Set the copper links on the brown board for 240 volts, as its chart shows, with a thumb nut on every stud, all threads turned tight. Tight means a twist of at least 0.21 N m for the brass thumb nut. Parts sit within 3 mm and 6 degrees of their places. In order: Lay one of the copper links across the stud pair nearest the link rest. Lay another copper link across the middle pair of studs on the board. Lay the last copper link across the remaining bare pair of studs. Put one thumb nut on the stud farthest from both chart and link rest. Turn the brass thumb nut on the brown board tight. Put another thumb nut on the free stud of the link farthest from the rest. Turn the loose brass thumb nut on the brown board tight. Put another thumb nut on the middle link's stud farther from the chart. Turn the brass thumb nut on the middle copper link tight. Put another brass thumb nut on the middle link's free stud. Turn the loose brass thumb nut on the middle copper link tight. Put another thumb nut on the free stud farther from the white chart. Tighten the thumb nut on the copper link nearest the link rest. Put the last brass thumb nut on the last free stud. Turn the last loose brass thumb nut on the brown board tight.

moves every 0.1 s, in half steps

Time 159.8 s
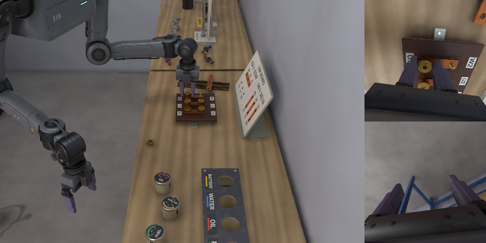C536 R419738472500600500543500590094e348667526 L505732617500600500600500498035e417674611

L500500500500382500500
L500498500500382500500
L500500500500382500500
L500500500500384500500
L500500500500384500500
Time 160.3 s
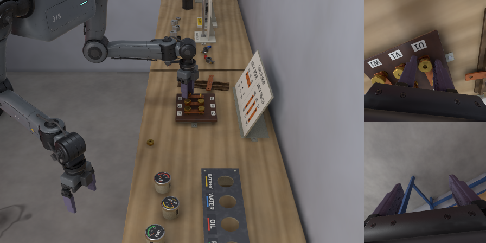C536 R419738472500600500543500590094e348667526 L505732617500600500546500589035e414674615

L500500500500382500500
L500500500500382500500
L500500500500382500500
L500500500500382502500
L500500502500384502500
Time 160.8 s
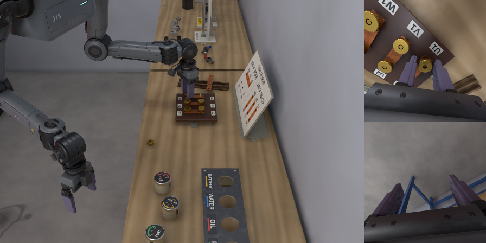C536 R418738472500600500543500590094e348667526 L505732617500600500439500580035e416674619

L500500502500384500500
L500498500500382498500
L500498498500382500500
L502500500500382500500
L502500500500384500500
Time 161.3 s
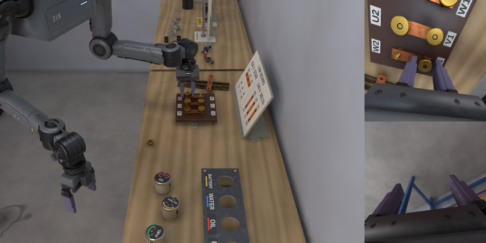C536 R419738472500600500543500590094e348667526 L505732617500600500402500480035e421674623

L500500500500384500500
L498500500500382500500e517500515
L500500500500382500500e507500507
L500500500500384500500e502500502
L500500500500392500500e500500502
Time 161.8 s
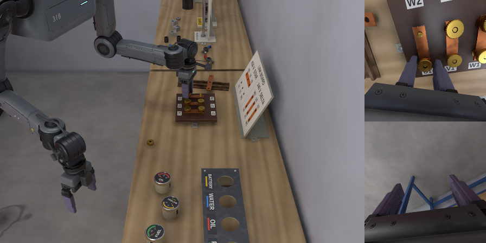C536 R419738472500600500543500590094e348667526 L505732617500600500474500403035e425674626

L500500500500408500465e503500504
L500500500500446500500
L500498500500480500500
L500500500
hold
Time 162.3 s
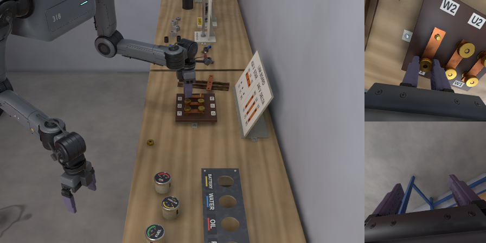C536 R419738472500600500543500590094e348667526 L505732617500600500519500402027e426674627

hold
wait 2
L500500500500548500500
L500500500500594500500
L500500500500612500500
L500500500500616500500
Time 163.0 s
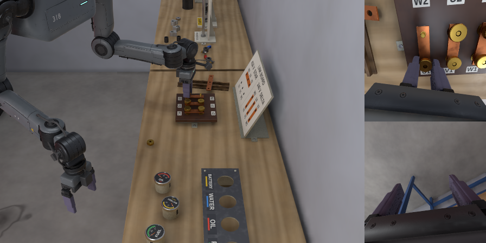C536 R419738472500600500543500590094e348667526 L505732617500600500474500404026e422674624

L500500500500618500500
L500500500500618500500
L500500500500618500500
L500500500500618500500
L500500500500618500500
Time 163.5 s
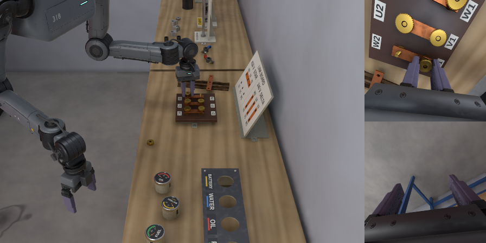C536 R419738472500600500543500590094e348667526 L505732617500600500400500493026e417674619

L500500502500616500500
L500500502500616500500
L500500502502618500500
L500500500502618500500
L500500500500618500500
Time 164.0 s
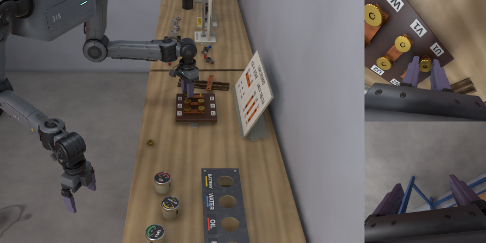C536 R419738472500600500543500590094e348667526 L505732617500600500450500587026e414674616

L500500500500618500500
L500500500500616500500
L500500500500616500500
L500500500500618500500
L500500500500618500500e518502480
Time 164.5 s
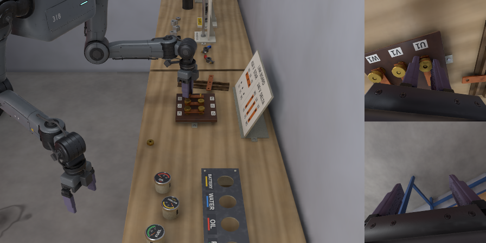C536 R419738472500600500543500590094e348667526 L505732617500600500547500589026e416674611

L500500500500618500500
L500500500500618500500
L500500500500616500500
L500500500500618500500
L500500500500618500500
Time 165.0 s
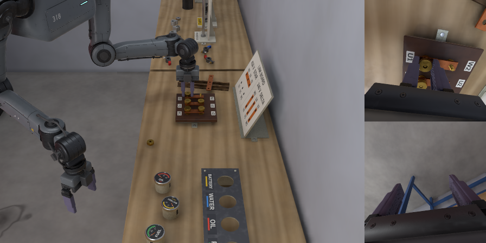C536 R419738472500600500543500590094e348667526 L505732617500600500599500485026e422674607

L500500500500618500500
L500500500500618500500e517500492
L500500500500618500500e504500499
L500500500500616500500e500500502
L500500500500608500500e500500500
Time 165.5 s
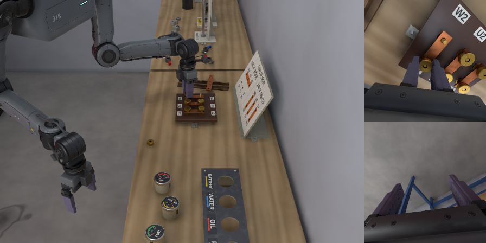C536 R419738472500600500543500590094e348667526 L505732617500600500530500405026e426674605

L500500500500592500510
L500500500500556500509
hold
hold
hold
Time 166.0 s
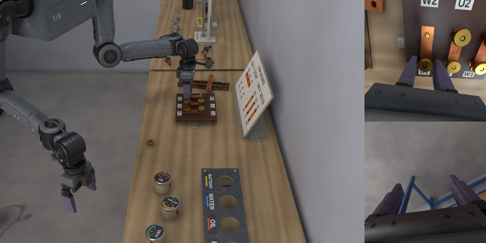C536 R419738472500600500543500590094e348667526 L505732617500600500487500401035e427674604

hold
L500500500500492500500
L500500500500454500500
L500500500500412500500
L498500502500390500500
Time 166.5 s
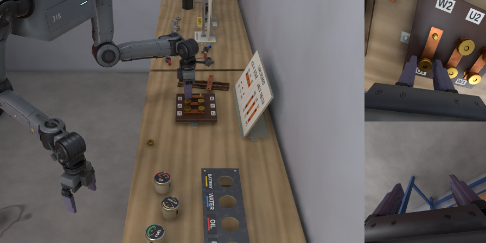C536 R419738472500600500543500590094e348667526 L505732617500600500521500402035e425674605

L500500500500384500500
L500500500502384500500
L500500500502382500500
L500500500500382498500
L500500500500382498500
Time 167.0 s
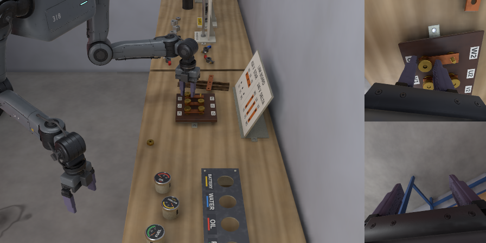C536 R419738472500600500543500590094e348667526 L505732617500600500597500476035e418674610

L500500500500382500500
L500498500500384500500
L500500500500384500500
L500500500500382500500
L500500500500382500500
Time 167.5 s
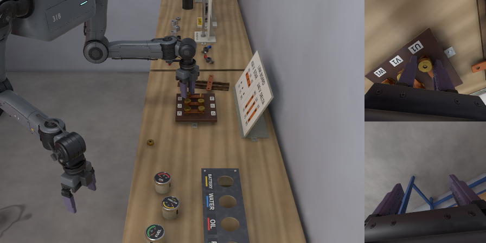C536 R419738472500600500543500590094e348667526 L505732617500600500564500577035e415674614

L500500500500382500500
L500500500500382500500
L500500500500384500500
L500500500500384500500
L500500500500382500500
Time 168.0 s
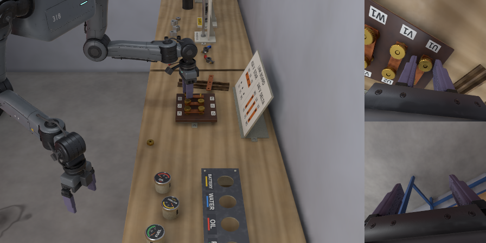C536 R419738472500600500543500590094e348667526 L505732617500600500459500591035e415674618

L500502500500382500500
L500500500500382500500
L500500500498382500500
L500500500500384500500
L500500500500384500500
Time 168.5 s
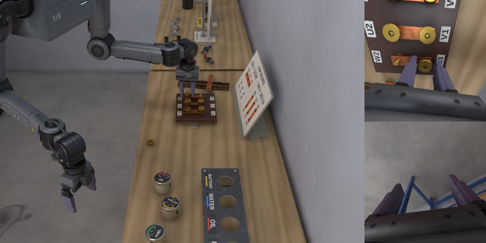C536 R419738472500600500543500590094e348667526 L505732617500600500400500503035e419674622

L500500502500382500500
L500500500500382500500
L500500500500382500500
L502500500500382500500e514500509
L502500500500384500500e503500504
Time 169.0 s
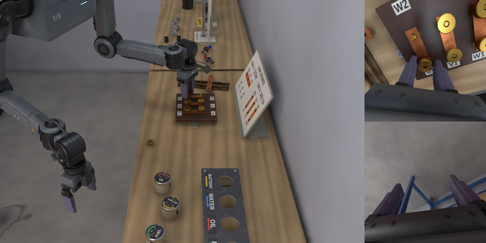C536 R419738472500600500543500590094e348667526 L505732617501600500454500411035e425674625

L498500500500392502500e498500502
L498500500500408500465
L500500500500446500500
L502500500500482500500
hold
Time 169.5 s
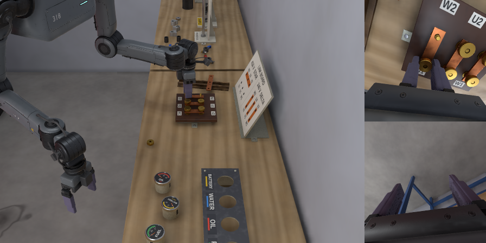C536 R419738472500600500543500590094e348667526 L505732617500600500518500402027e426674626

L500500500500500500500
hold
hold
L500500500500546500500
L500500500500594500500
L500500500500612500500
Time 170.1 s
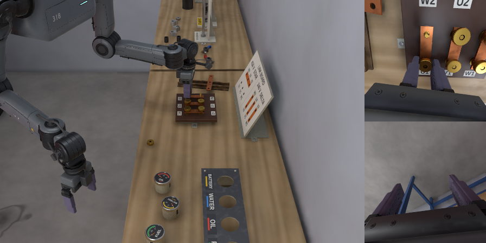C536 R419738472500600500543500590094e348667526 L505732617500600500484500401027e424674624

L500500500500616500500
L500500500500618500500
L500500500500616500500
L500500500500616500500
L500500500500616500500
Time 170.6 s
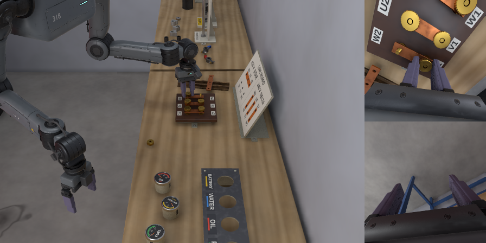C536 R418738472500600500543500590094e348667526 L505732617500600500402500481027e418674620

L500500500500618500500
L500500500500618500500
L500500500500616500500
L500500500500616500500
L500500500500618500500
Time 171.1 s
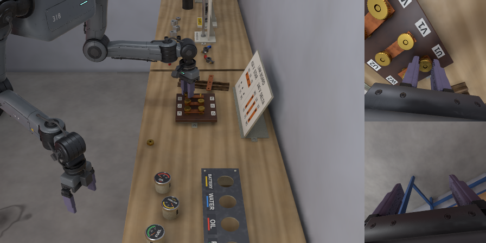C536 R419738472500600500543500590094e348667526 L505732617500600500440500580027e415674616

L500500500500618500500
L500500500500616500500
L500500500500616500500
L500500500500616500500
L500500500500616500500
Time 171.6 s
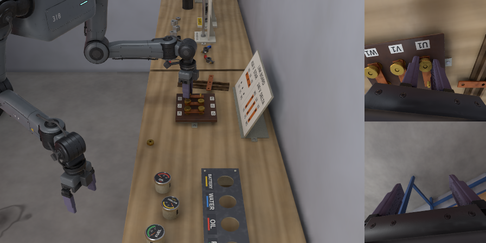C536 R419738472500600500543500590094e348667526 L505733617500600500535500594027e415674612

L500500500500616500500
L500500500500618500500e521504481
L500500500500618500500
L500500500500616500500
L500500500500616500500
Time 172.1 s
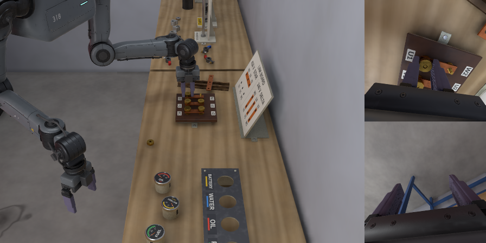C536 R419738472500600500543500590094e348667526 L505733617500600500600500500027e420674608

L500500500500616500500
L500500500500618500500
L500500500500616500500e517500492
L500500500500616500500e506500499
L500500502500616500500e500500502
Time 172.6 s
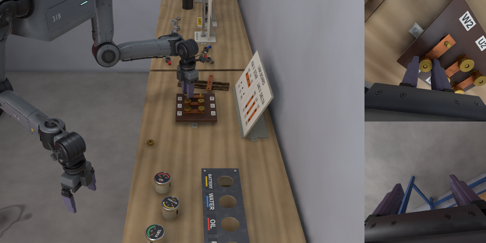C536 R418738472500600500543500590094e348667526 L505733617500600500544500410027e425674606

L500500502500602500500e500500500
L500500500500586500500
L498500500500564500500e504500497
L500500500500544500500
L500500500500524500500
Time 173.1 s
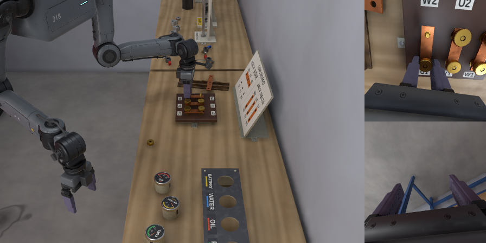C536 R419738472500600500543500590094e348667526 L505733617500600500484500401027e426674605

hold
hold
L500500500500502500510
L500500500500502500508
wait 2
L500500500500500500500
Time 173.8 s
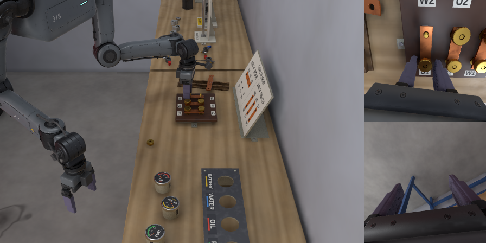C536 R419738472500600500543500590094e348667526 L505733617500600500482500402035e426674605

hold
hold
Le486500509
Le476500513
Le476500513
